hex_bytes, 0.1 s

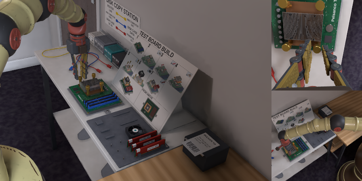R -223 751 1258, 0 100 1, -80 0 -60, 23. Camera 830, 2 55 83, 100 -4 0

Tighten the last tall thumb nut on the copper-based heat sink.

8037FC7FE7F37FD51BD35
